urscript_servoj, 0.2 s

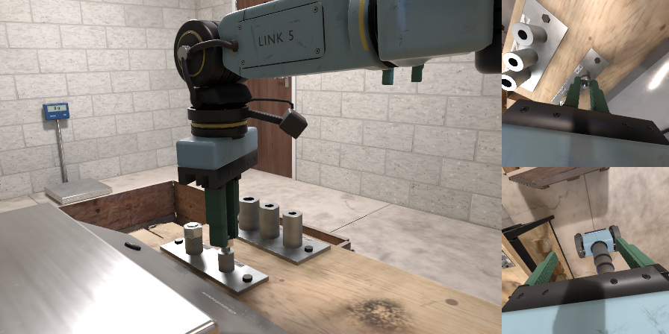R joints 104 1 -85 79 -77 98 -101, 416 68 216, 0 0 -100, 0 -100 0, 110. L joints 25 89 -30 86 90 -85 -159, 346 610 55, 0 0 -100, -41 91 0, 18. Torso joints 295. Camera -22 892 251, 72 -65 -24, -67 -74 -3
servoj([1.8217, 0.0194, -1.4814, 1.3715, -1.3413, 1.7097, -1.7622]) # right
rq_move(0) # right
servoj([0.4408, 1.5589, -0.5194, 1.4987, 1.5662, -1.4878, -2.7831]) # left
rq_move(212) # left
set_torso([0.295])

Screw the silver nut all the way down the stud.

servoj([0.4351, 1.5649, -0.5202, 1.5003, 1.5775, -1.4756, -2.4884]) # left
rq_move(189) # left
